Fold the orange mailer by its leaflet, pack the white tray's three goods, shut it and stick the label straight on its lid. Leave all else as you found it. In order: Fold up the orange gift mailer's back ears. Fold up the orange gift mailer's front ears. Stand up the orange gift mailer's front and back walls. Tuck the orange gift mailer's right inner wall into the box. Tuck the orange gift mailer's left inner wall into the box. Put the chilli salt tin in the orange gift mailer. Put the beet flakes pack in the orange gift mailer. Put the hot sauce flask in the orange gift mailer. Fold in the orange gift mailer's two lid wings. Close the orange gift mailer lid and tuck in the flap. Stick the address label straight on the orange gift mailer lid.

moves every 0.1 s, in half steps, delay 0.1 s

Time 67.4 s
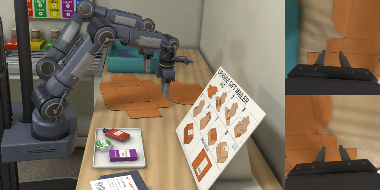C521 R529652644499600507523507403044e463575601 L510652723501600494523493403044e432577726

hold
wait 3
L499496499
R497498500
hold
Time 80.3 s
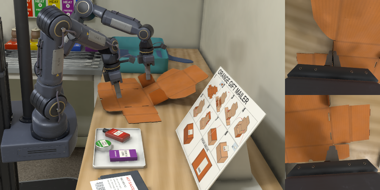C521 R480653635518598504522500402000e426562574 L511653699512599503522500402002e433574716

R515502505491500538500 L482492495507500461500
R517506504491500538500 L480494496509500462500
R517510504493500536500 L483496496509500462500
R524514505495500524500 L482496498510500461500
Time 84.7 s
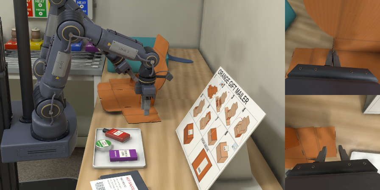C521 R507655603498600509522509403040e440565576 L499654696558581513522500402002e406562714

L517494504491500535500
R497500500 L515494502491500535500
L514496503490500536500
L514498503490500536500
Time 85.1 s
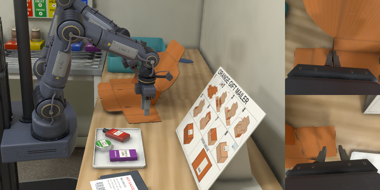C521 R507655603498600509522509403040e440565576 L502653697537592508522500402002e412564716

L514500503490500536500
L517502504491500535500
L514502503493500528520
hold
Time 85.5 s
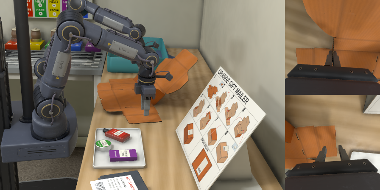C521 R507655603498600509522509403040e440565576 L505653697510599501522499402002e425569716

hold
hold
L499502501501500499500
hold
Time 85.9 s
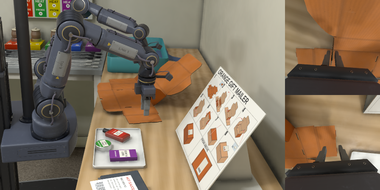C521 R507655603498600509522509403040e440565576 L505653697507600501521499402022e428571716

hold
hold
L487498498497498500522
L465498491496498501500
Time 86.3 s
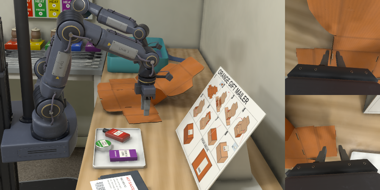C521 R507655603498600509522509403040e440565576 L505653697508600501521499402029e428571716

L438498486491500502500
L417496481487500504500
R485500508500500500504 L413496485486500505500
R465500518504500502500 L420500492487500504500
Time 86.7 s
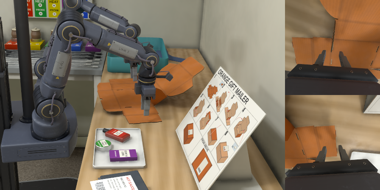C521 R506655604498600509521509403040e439565575 L489653694505600492522491403044e416567719

R441500533510500502500 L423504505487500501500
R420500543513500502500 L414508513486500499500
R407500550515498502500 L407510520486500499500
R407502550515500502500 L408510521486500499500
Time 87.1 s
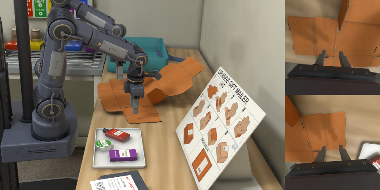C521 R493656611496599516522516404044e432564573 L474654695505599484522483404044e404564722

R417502546514500503500 L419510518487500498500
R430502537511500503500 L433508515490500498500
R456500524 L457504509493500501500
R478500509 L479502503
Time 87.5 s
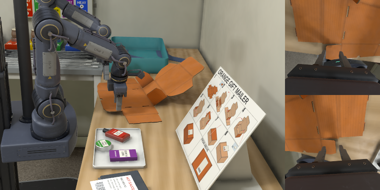C521 R476656620495597525521525406044e421563568 L458656699507597475522474406044e385563722

R496500501501500501500 L494500500
hold
hold
R500516500500498500500 L501516499
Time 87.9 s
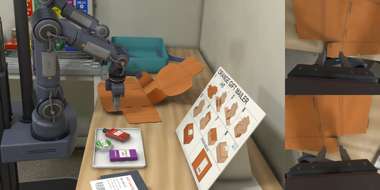C521 R476656620494597525521526406044e421563568 L457656699506597475522474406044e385563722

R503532500 L502532496
R501534501 L502534496
R498524504 L500524494
R495512510 L501512489
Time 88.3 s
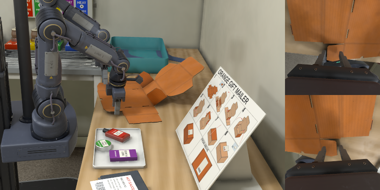C521 R476662620494597525522526406044e424563570 L458662698506597475522474406044e389563723

R495502515 L502502485
R495488515 L501488486
R495474513 L502474487
R495464518 L502464479
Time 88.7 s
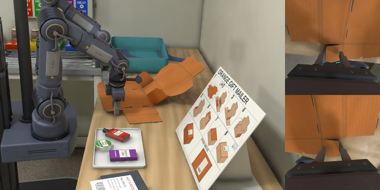C521 R476661623494597525522525406045e425563570 L459661696506597475522475406045e389563723

R492462524 L504462472
R490460534 L506460465
R488462541 L509462459
R488470549 L509470451
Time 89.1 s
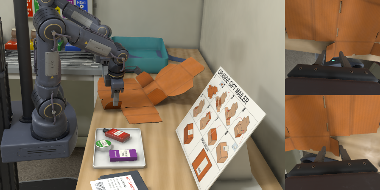C521 R474653630494597525522525406044e423563570 L460653689506597475522474406044e388563722

R485478555 L511478444
R485490560 L513490440
R485502560 L513502440499500499500
R486520553506500500500 L511520447496500498500
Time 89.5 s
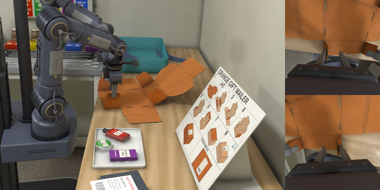C521 R472650640494597525522525406044e426563572 L463650679506597475522475406044e392563722

R488532541510500502500 L508532458492500497500
R494544517511500503500 L502544482489500497500
R499546496513500502500 L497548503487500495500
R500534492 L497536508492500497500
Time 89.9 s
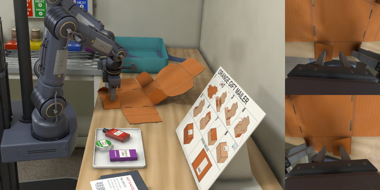C521 R470659647492595532522533408044e432563576 L464659672508595468522467408044e400563721

R499520496 L497518503
R499508499 L499506501
R499500496 L498500504501500501500
R502484485490500498500 L495484515511500503500
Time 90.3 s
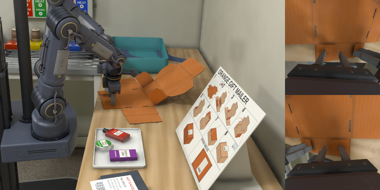C521 R470662646492594533522534408044e433563576 L464662673508594467522466408044e401564722

R504468469478500496500 L492470529521500505500
R509468454471500492500 L487468545529500506500
R511480447471500489484 L492480556531500507492
R509492462482502481500 L526490555527500505500
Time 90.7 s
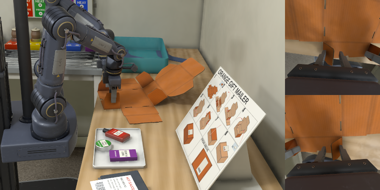C521 R472656637497599515523515404044e429563575 L462656682504599485523485404044e397563721

R505498482494502473500 L564494550521500502500
R502500493500502467500 L587492539516500496500
R502498496502502466500 L596492531512500489500
R500496494503502465500 L601490524508500485500
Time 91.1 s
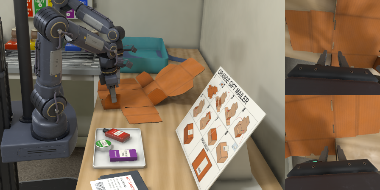C521 R473656635516598513524509403028e424563572 L477655690504600497523496403036e406564720

R500496494503502465500 L599490523506500483500
R500496494503502465500 L599490523508498482500
R499496496502502466500 L599490523509498483500
R499496496502502466500 L583490516506500486500
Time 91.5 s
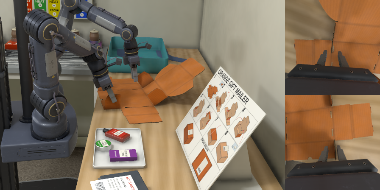C521 R474656633543589514524504403028e417564565 L501653696516599503523499403036e421568717

R502496496502502466500 L562492514505500490500
R500496497504502472500 L532496509502500493500
R499496499502502479500
R499496499502500487500
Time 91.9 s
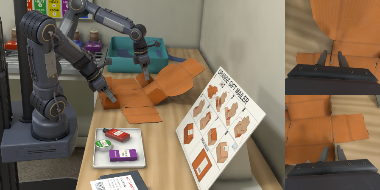C521 R474655633561578515523501403028e416564564 L509652698521598505523500403036e426570716

hold
L499498499
hold
hold
R497500497 L497498497501500499500
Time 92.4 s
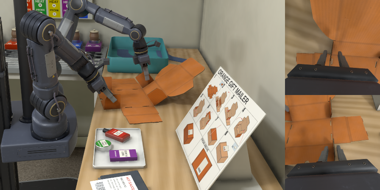C521 R474655633562577516523501403028e415564564 L509652698521598505523500403036e426570716

R497500494499500501472 L496498496501500499464
hold
R500498497
hold
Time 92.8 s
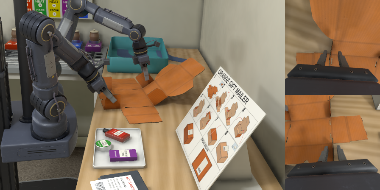C521 R474655632562577515524500403028e415565564 L509652697522597505523500403036e425569716

hold
hold
hold
hold
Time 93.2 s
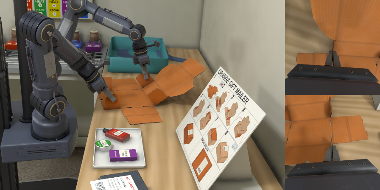C521 R474655632562577515524500403002e415565563 L509652697522597505523500403002e425569716

R499498501499502501500
R504498502497502514500
R511496503493500528500 L497502500
R514494503493500536500 L497502500501500499500
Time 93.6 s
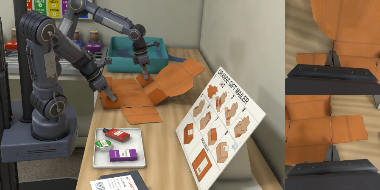C521 R475654632554583513524500403002e416564565 L509652697522597505523500403002e425569716

R514496503491502538500 L497502500501500499500
R515496502491502538500 L497502500500500497500
R517498504490500539500
R517500504490500539500 L497502500500500497500
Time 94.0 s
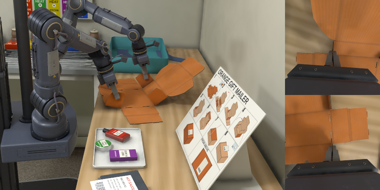C521 R478653633532594508524500403002e420563569 L509652697524597506524500403002e425569716

R517502504490502539500 L496502498502502496500
R517504504491502538500 L493500498503502489500
R517506504491502538500e560504551 L489500497505500482500
R517510504490502539500 L486498497505500473500
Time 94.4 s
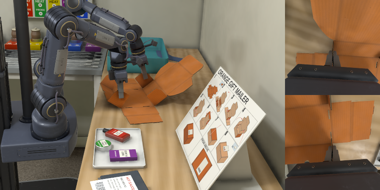C521 R482653634500600501523501403002e435563580 L508652697532594508524500403002e420567716

R517516504490500536500 L482498498509500468500
R524524505493500522500 L480500496509500465500
R532532506497500508500 L479500495509500465500
R539540507 L479502495509502465500
